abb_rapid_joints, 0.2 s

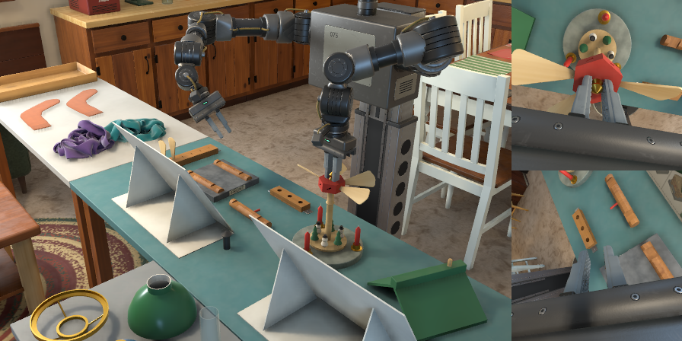R joints 95 34 -101 85 -53 37 -92, 563 -126 223, -18 65 -74, 86 -26 -44, 20. L joints 118 35 -126 99 -68 19 -31, 544 312 235, 0 0 -100, -3 -100 0, 15. Torso joints 727. Base. Camera 1530 1144 912, -58 -67 -46, -75 66 -1
T_ROB_R: MoveAbsJ [94.5,33.9,-100.5,85.0,-52.8,37.0,-92.5], vmax, fine, tool0;
T_ROB_R: g_MoveTo 20.3;
T_ROB_L: MoveAbsJ [117.9,35.3,-125.6,99.0,-68.2,19.3,-31.4], vmax, fine, tool0;
T_ROB_L: g_MoveTo 15.1;
Set_torso [726.8];
Set_base [0.0,0.0,0.0];

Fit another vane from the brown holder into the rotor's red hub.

T_ROB_R: MoveAbsJ [100.7,34.7,-108.7,82.7,-58.7,38.1,-104.3], vmax, fine, tool0;
T_ROB_L: MoveAbsJ [117.9,35.3,-125.6,99.0,-68.2,19.4,-31.4], vmax, fine, tool0;
T_ROB_L: g_MoveTo 0.0;
